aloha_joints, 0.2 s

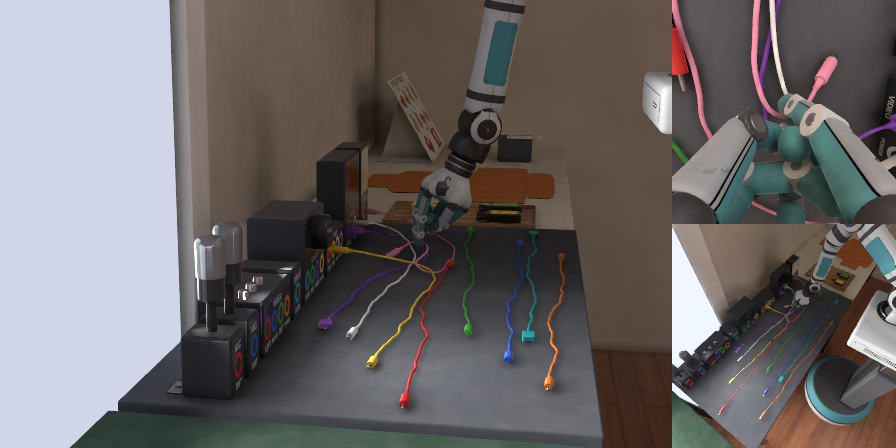R joints 11 53 116 -38 -16 88, 576 -58 40, 41 9 -91, 47 -87 13, 15, tips 0 16 122, 9 -6 150, 4 9 150, 16 -13 99, 23 8 77. Torso joints 813. Base. Camera 360 1984 519, 19 -96 -21, -98 -19 0
[0.195, 0.932, 2.025, -0.658, -0.277, 1.527, 0.10, 0.000, 0.016, 0.122, 0.009, -0.006, 0.150, 0.004, 0.009, 0.150, 0.016, -0.013, 0.099, 0.023, 0.008, 0.077, 0.813, 0.000, 0.000, 0.000]

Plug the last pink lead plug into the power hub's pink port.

[0.237, 0.924, 2.054, -0.724, -0.301, 1.517, 0.13, 0.000, 0.028, 0.100, 0.004, -0.003, 0.148, 0.003, 0.005, 0.147, 0.012, -0.017, 0.094, 0.019, 0.006, 0.093, 0.813, 0.000, 0.000, 0.000]
